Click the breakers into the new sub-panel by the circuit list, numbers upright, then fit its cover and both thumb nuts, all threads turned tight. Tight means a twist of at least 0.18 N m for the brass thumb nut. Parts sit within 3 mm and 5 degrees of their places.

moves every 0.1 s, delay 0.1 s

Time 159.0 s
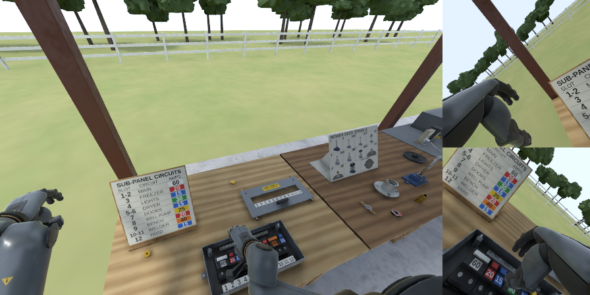C538 R519666316499599511470489595045t516515623i526578624m506577624r487540563e607604245 L380609314480594528550534420069t517496624i527411625m506411624r487460567e422625212

R540498534512500503500r500500503
R540499535510500502500r500500502
R540499536509500501500
R539500536507500500500e506491500
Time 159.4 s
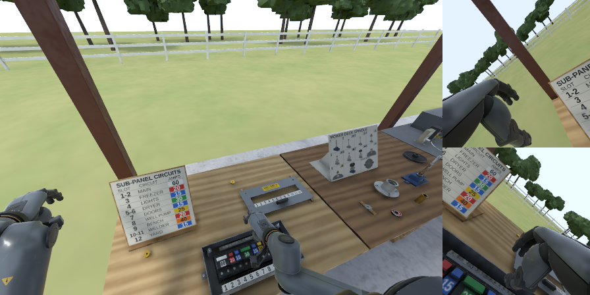C538 R534665330495596526471474592046t516515623i526578624m506577624r487540566e612598243 L380609314480594528550534420069t517496624i527411625m506411624r487460567e421625212

R539500536506500500500e504494503
R540500536506500500500e501499501
R540500536505500500500
R539500535504500500500
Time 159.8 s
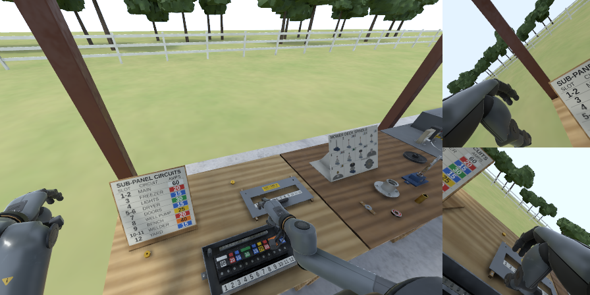C538 R554665347494593536470464589046t516515623i526578624m506577624r487540567e613596244 L380609314480594528550534420069t517496624i527411625m506411624r487460567e422625212

R534500532
R529501527501500501500
R522502521499500501500
R518503517
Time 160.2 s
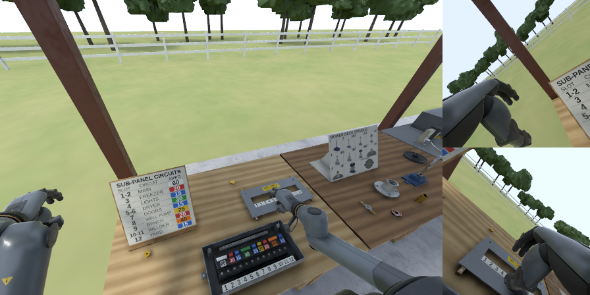C538 R568666361493592538470462588046t516515623i526578624m506577624r487540567e613597248 L380609314480594528550534420069t517496624i527411625m506411624r487460567e422625212

R521507519498500501500 L500500500
R526513524496500501500
R529520528496500501500
R529525528496501501500
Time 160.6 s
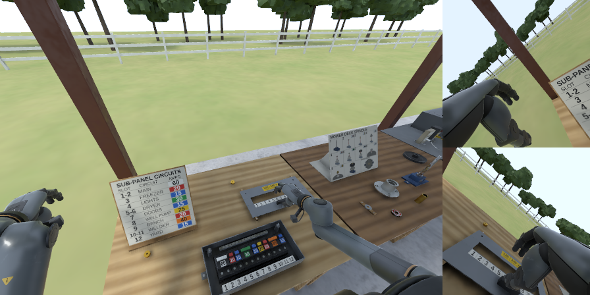C537 R578670370492594534470465589046t516515623i526578624m506577624r487540567e612598258 L380609314480594528550534420069t517496624i527411625m506411624r487460567e422625212

R522523521496501501500
R514515514
R507507506
R502502500
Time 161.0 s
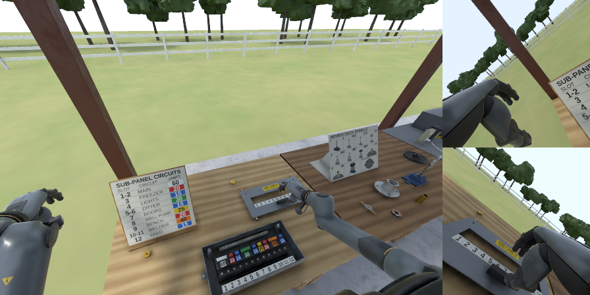C538 R586679377491595530472469591046t516515623i526578624m506577624r487540567e607601264 L380609314480594528550534420069t517496624i527411625m506411624r487460567e421624212

hold
hold
hold
hold
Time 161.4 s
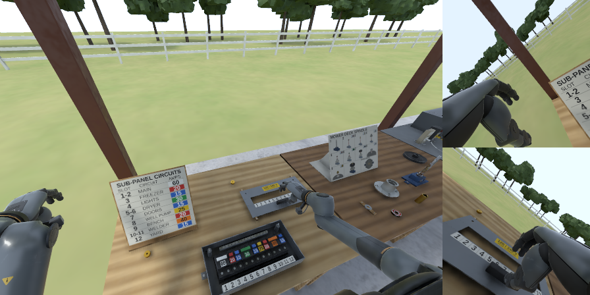C538 R586679378491595530472469591046t516515623i526578624m506577624r487540567e608601265 L380609314480594528550534420069t517496624i527411625m506411624r487460567e422625212

R500500500
Re497504499
Re494507498
Re493508497
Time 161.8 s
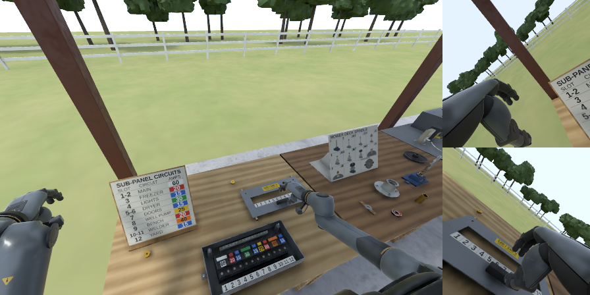C538 R586679378491595530471469591046t516515623i526578624m506577624r487540567e606603264 L380609314480594528550534420069t517496624i527411625m506411624r487460567e422624212

Re493509497
Re493510497
Rt500503500i500498500m500498500e492510497
R500504500t500505500i500496500m500495500
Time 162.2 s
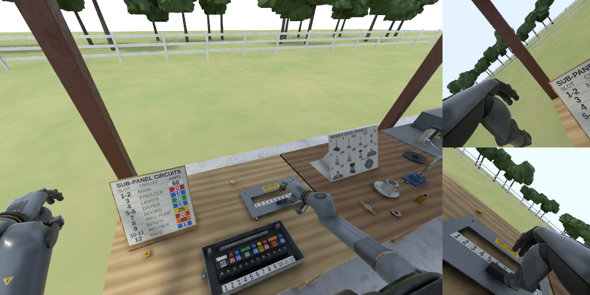C538 R586679378491595530472469591046t516515623i526578624m506577624r487540567e603607262 L380609314480594528550534420069t517496624i527411625m506411624r487460567e422625212

R500509499i500496500
R499513499499499500500t500504500i500496500m500496500
R499516500t500504500i500496500m500496500
R499518500i500496500m500496500
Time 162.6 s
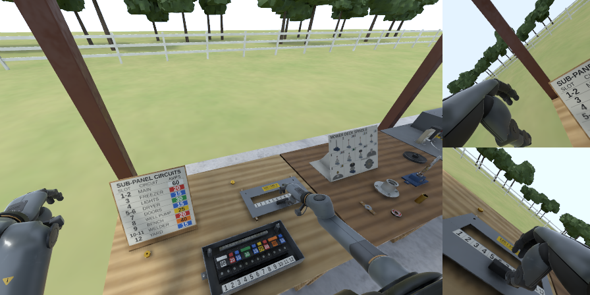C538 R586683377491595529471470591036t516520623i526573624m506572624r487540567e599610263 L380609314480594528550534420069t517496624i527411625m506411624r487460567e422625212

R499517499t500504500i500496500m500496500
R499512499t500504500i500496500m500496500
R500508500t500504500i500496500m500496500
R501504500t500504500i500496500m500496500
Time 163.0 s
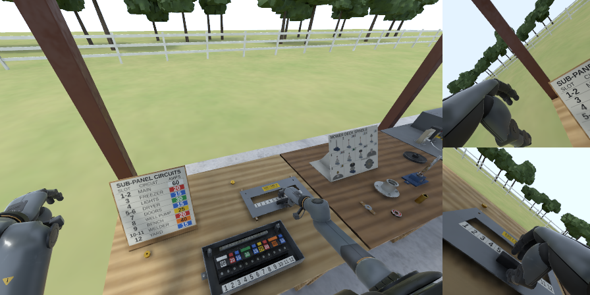C538 R586690377491595529471470591028t516524623i525569624m506568624r487540567e595613264 L380610314480594528550534420069t517496624i527411625m506411624r487460567e422625212

R500503500t500504500i500496500m500496500
Ri500496500m500496500
Rt500503500i500496500m500496500
Rt500503500i500496500m500501500
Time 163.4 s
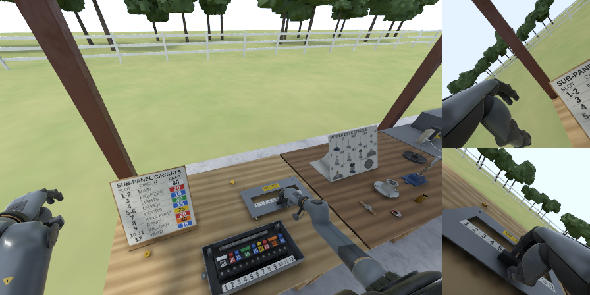C537 R586691377491595529471470591018t517529623i525564624m506563624r487540567e594614265 L380610314480594528550534420069t517496624i527411625m506411624r487460567e422625212

Rt500503500i500496500m500501500
Rt500503500i500501500
R500500499t500499500i500499500
Rt501510497i499494498m500494498r500500499
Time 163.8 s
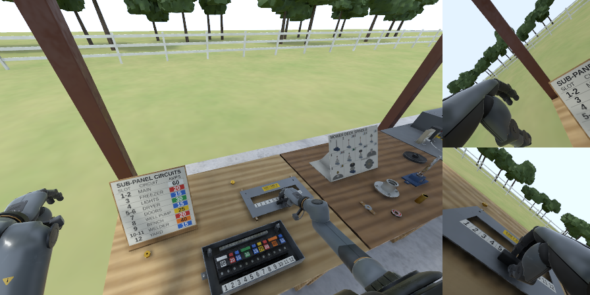C538 R586691377491595529471470591014t517532623i525562625m506563625r487540567e594614265 L380610314480594528550534420069t517496624i527411625m506411624r487460567e422625212

Rt503521492i499487496m500489495r500500497
R500499500t504529487i499483493m500485493
Rt504527488i499484494r500500497
R500498500i499484494r500500497
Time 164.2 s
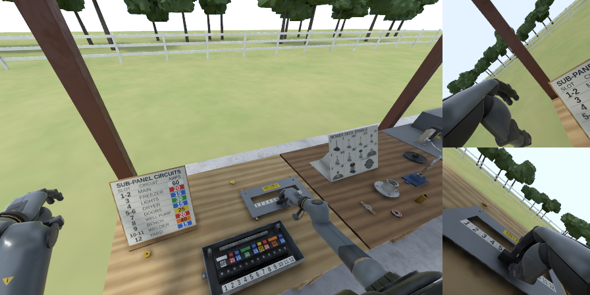C538 R586691377491595529471470591009t517535622i525560624m506561624r487540564e594614264 L380610314480594528550534420069t517496624i527411625m506411624r487460567e422625212

R500496500r500500497
R500489501r500500497
R500480501r500500497
R500469500e522484493
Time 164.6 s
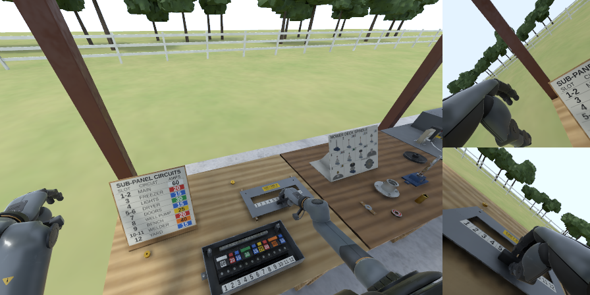C538 R586689377491595528471470591009t517535622i525560625m506561624r487540561e595613264 L380610314480594528550534420069t517496624i527411625m506411624r487460567e422625212

R499461499501500501500i499483493m500485493r500501498e527478493
R500456500
R498458498
R495464494r500501499
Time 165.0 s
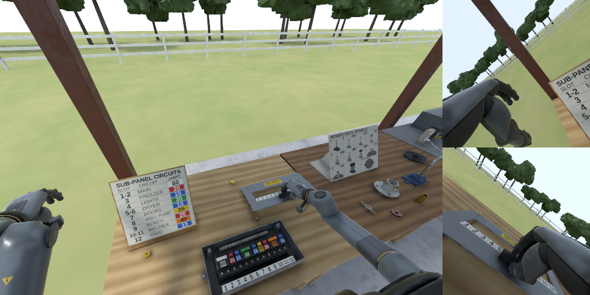C538 R586673377491595529471470591009t517536622i525561625m506562625r487541558e610599262 L380609314480594528550534420069t517496624i527411625m506411624r487460567e421625212

R491472487
R485483477502500501500
R480492468
R478496463502499501500
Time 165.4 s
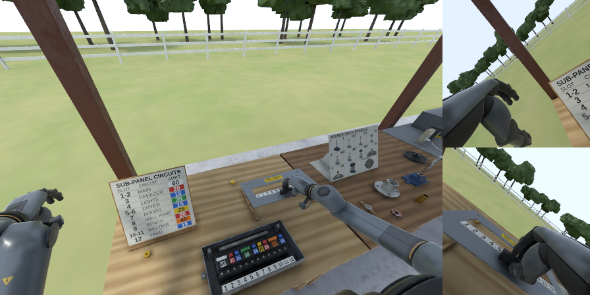C538 R582663372491595529472469591009t517536622i525561625m506562625r487542557e616589259 L380609314480594528550534420069t517496624i527411625m506411624r487460567e421624211

R477497463502499501500
R477498463503500501500
R476499463e506486487
R476499463502500501500e505486490
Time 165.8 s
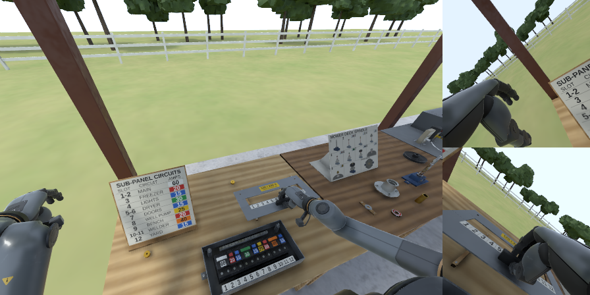C538 R573663356490594532471467590009t517536622i525561625m506562625r487542557e620582252 L380609314480594528550534420069t517496624i527411625m506411624r487460567e421625212

R476499463502500501500
R476499462502500501500
R477498462502500500500
R477498462502500500500
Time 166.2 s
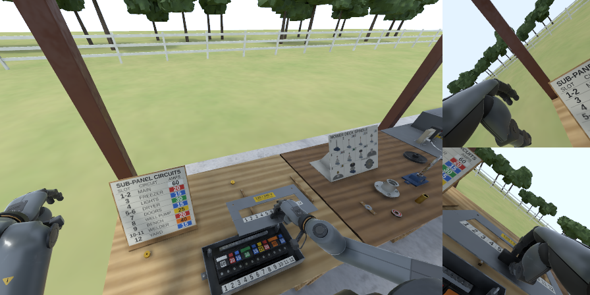C538 R563663340489594534472465589009t517536622i525561625m506562625r487542557e622577247 L380610314480594528550534420069t517496624i527411625m506411624r487460567e422625211

R477499462503500501500t504525490i499482493m500485492r500501499e498503481
R477499462
R477499463502499501500e498501487
R476499463e498501489
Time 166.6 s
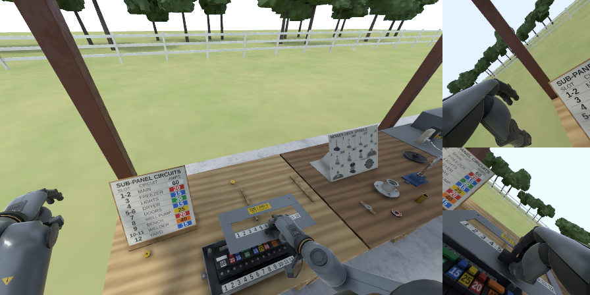C538 R552663322489593536472462588009t517536622i525561625m506562625r486543556e622577238 L380609314480594528550534420069t517496624i527411625m506411624r487460567e422624212

R477499463e496504485
R478499463501500501500e495506482
R478499464
R482499471
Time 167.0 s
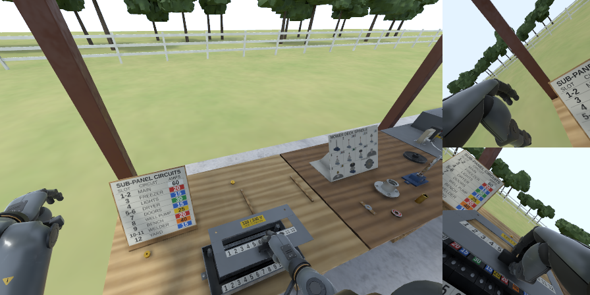C538 R542663306488592537472461588009t517536622i525561625m506562625r486543556e619580231 L380609314480594528550534420069t517496624i527411625m506411624r487460567e422625212

R487499480
R493499489
hold
hold
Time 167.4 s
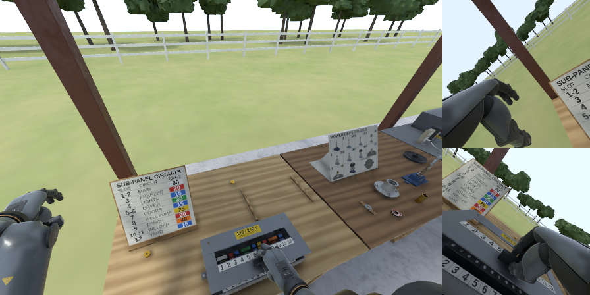C538 R537663299488592537472461588009t517536622i525561625m506562625r486543556e618581228 L380609314480594528550534420069t517496624i527411625m506411624r487460567e422625212

hold
hold
hold
R500497499
hold
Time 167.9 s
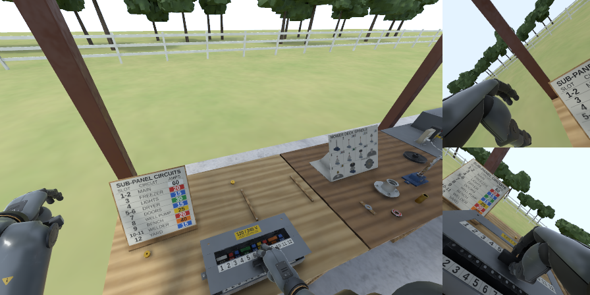C538 R537663299488592537472461588009t517536622i525561625m506562625r486543556e618581228 L380609314480594528550534420069t517496624i527411625m506411624r487460567e422625212

R500498499
hold
hold
R500501499 L500502500
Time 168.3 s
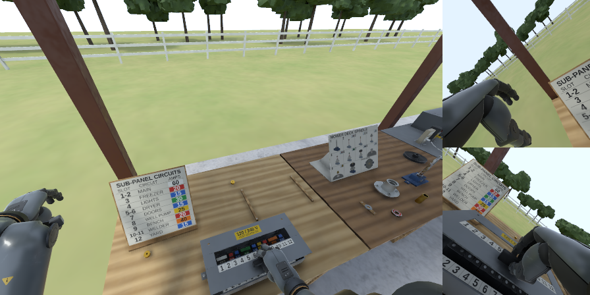C538 R537663299488592537472461588009t517536622i525561625m506562625r486543556e618581228 L380609314480594528550534420069t517496624i527411625m506411624r487460567e422625212

R500507500e500508501 L500509500e500508500
R500514500e501515501 L500516499e499516500
R500516500e501518501 L500518499e499520501
R499512500e501514500 L499513500e499515501
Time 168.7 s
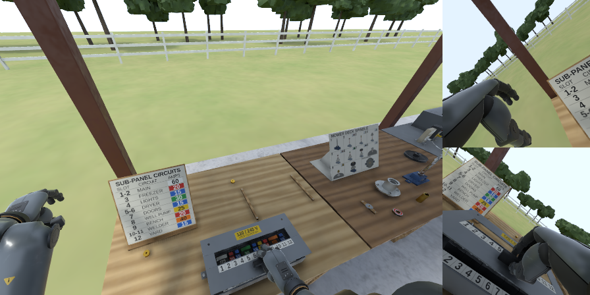C538 R537663299488592537472461588009t517536622i525561625m506562625r486543556e618582228 L380610314480594528550534420069t517496624i527411625m506411624r487460567e422626212

L499506500e499507501
R500499499
R500498499502500500500
R500499499
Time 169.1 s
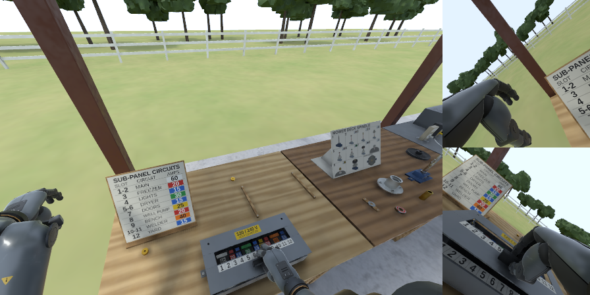C538 R537663299488592537472461588009t517536622i525561625m506562625r486543556e618581228 L380609314480594528550534420069t517496624i527411625m506411624r487460567e421624212

hold
R500499500
R500502501502500501500t504524489m500484491
R500506501503499501500
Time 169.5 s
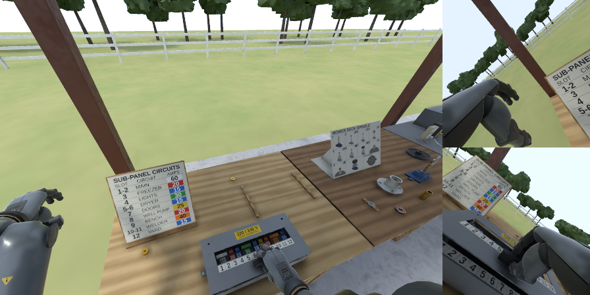C538 R537663299488592538472460587009t517536622i525561625m506562625r486543556e618581228 L380609314480594528550534420069t517496624i527411625m506411624r487460567e421624212

R500507500503499501500
R501506500
R500503500
hold
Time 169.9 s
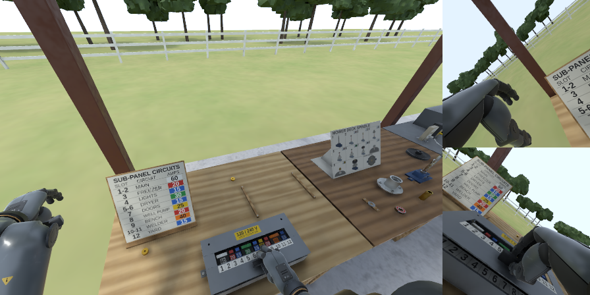C538 R537666299487591540472458586009t517536622i525561625m506561624r486543556e618583228 L380609314480594528550534420069t517496624i527411625m506411624r487460567e421624212

hold
hold
R501501499
R501504499501499501500
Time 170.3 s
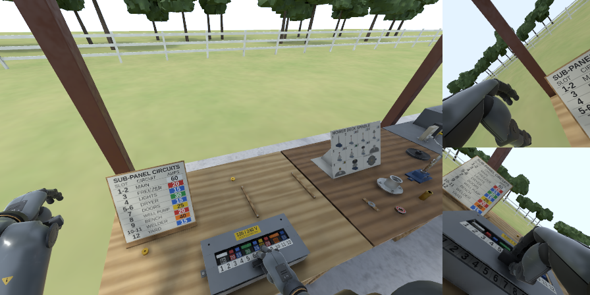C538 R537667299487591540472458586009t517536622i525561625m506561624r486543556e617584229 L380609314480594528550534420069t517496624i527411625m506411624r487460567e421624212

R500505500
R500505500
R500504500
R500505500
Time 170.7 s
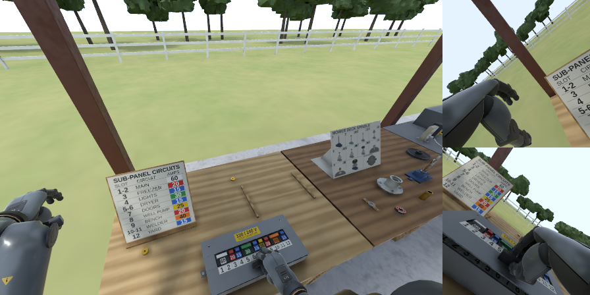C538 R537669299486590540471457586009t517536622i525561625m506561624r486543556e617585229 L380609314480594528550534420069t517496624i527411625m506411624r487460567e421624212

R500505499
R500506499
R500506500
R500505500
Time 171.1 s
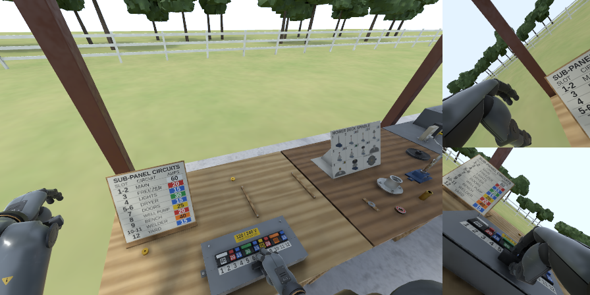C538 R537672299486590540471457586009t517536622i525561625m506561624r486543556e616586229 L380609314480594528550534420069t517496624i527411625m506411624r487460567e421624212

R500503499t504524491i499481492
hold
hold
hold
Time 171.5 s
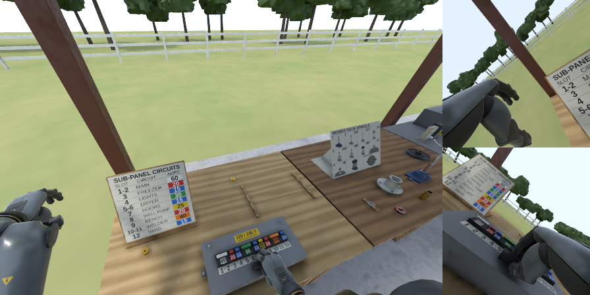C538 R537673300486590541471457586009t517536622i525561625m506562624r486543556e616587230 L380609314480594528550534420069t517496624i527411625m506411624r487460567e422624212

R501504500t503518494i499486495m500488494
Rt501506498i500495498m500496498
Rt500499500i500501500m500501500
R500503500t500498500
Rt500497501i500501500m500501500
Rt500496501i500501500m500501500
Rt500492501i501505499m500505499r500499502
R501503500t500483502i501511499m500511499r500499505
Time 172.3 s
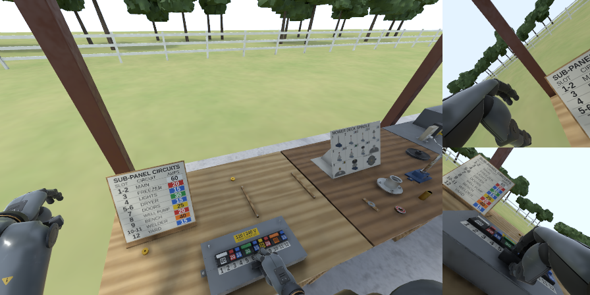C537 R537673300485590541471457585013t517536622i525565625m506565625r486543556e616587230 L380609314480594528550534420069t517496624i527411625m506411624r487460567e421624212

Rt500473501i501515499m500515499r500499505
Rt500466501i501514500m500514500r500499505
Rt500464500r500499505
Rt500464499r500499505
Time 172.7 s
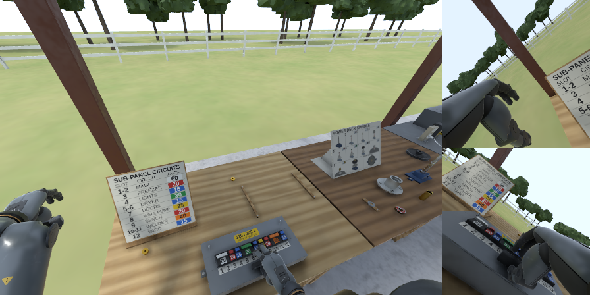C538 R537672300485590542472456585039t518525621i527581625m506581624r487541562e616587230 L380609314480594528550534420069t517496624i527411625m506411624r487460567e422624212

Rt500465499
Rt499466498
Rt499467498
Rt499467497
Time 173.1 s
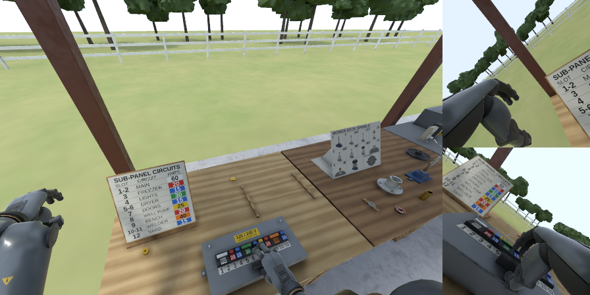C537 R537671301485590542472456585050t518516622i527583625m506583624r487541566e617587230 L380610314480594528550534420069t517496624i527411625m506411624r487460567e422625212

Rt500471497
Rt500475498
Rt501479498
Rt501482498
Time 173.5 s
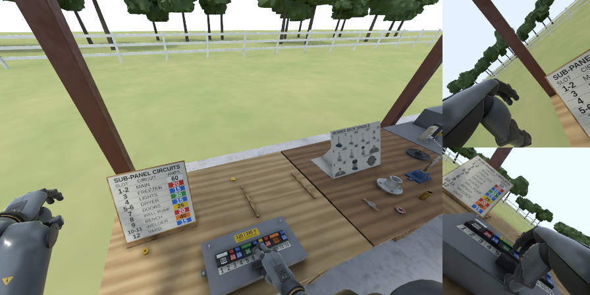C537 R537671301485590541472456585052t517514622i527583625m506583624r487541566e617587230 L380610314480594528550534420069t517496624i527411625m506411624r487460567e422625212

Rt501483498
Rt501483499
hold
hold
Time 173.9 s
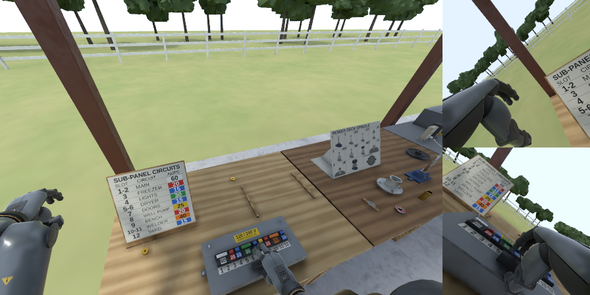C537 R537672300485590541472457586051t519516620i527583625m506583624r487541566e616587230 L380609314480594528550534420069t517496624i527411625m506411624r487460567e422624212

Rt500482501
hold
Rt499482501
hold
hold
hold
L501500501
hold
hold
hold
hold
Rt499482500
hold
hold
hold
hold
Rt498482501
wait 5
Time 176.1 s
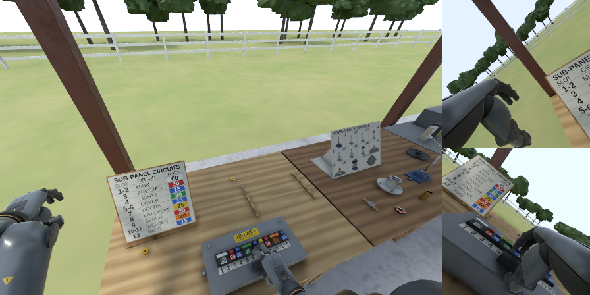C537 R537672300485590541472457586051t518516620i527583625m506583624r487541566e617587230 L380609314480594528550534420069t517496624i527411625m506411624r487460567e422625212

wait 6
R502507498
R502499498
R502489498t499483500
R501475499t500492500
R500463501t500507502
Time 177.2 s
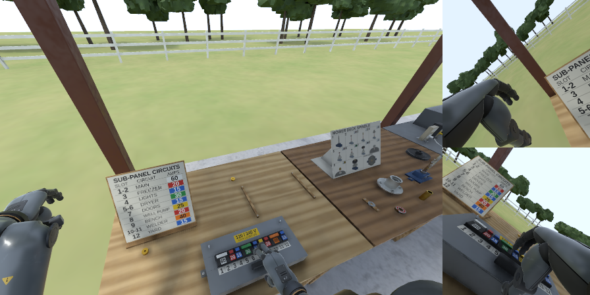C538 R537666300486590541471457586066t517500620i527583625m506583624r487541567e618583229 L380609314480594528550534420069t517496624i527411625m506411624r487460567e421624212

R498463507502500500500t500510503
R496469516505500501500
R495480530508501502500t500505501
R494488542511502503500e495521512
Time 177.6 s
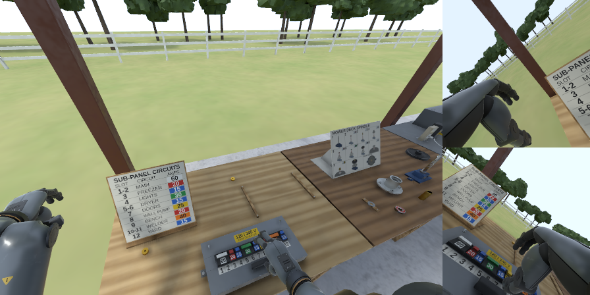C537 R537653305485588545472453583057t517509623i527583625m506583624r487541567e620577230 L380609314480594528550534420069t517496624i527411625m506411624r487460567e422624212

R493493548511502503500
R492495550508501502500
R492496551504501500500
R492497552500502499500e488527526
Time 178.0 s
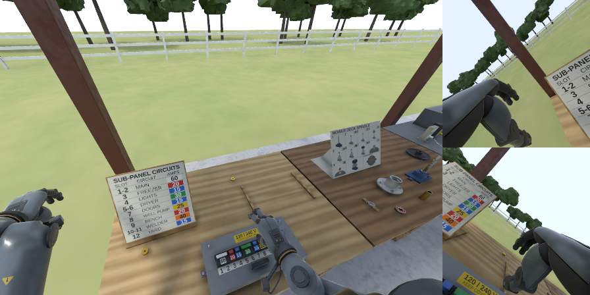C538 R533650329484581557476441577056t517510623i527583625m506583624r487541567e615591238 L380609314480594528550534420069t517496624i527411625m506411624r487460567e421624212

R491499552497502499500e488524533
R491499552495502499500e488519539
R491499552493502499500e489513544
R492500552493502498500e488507548
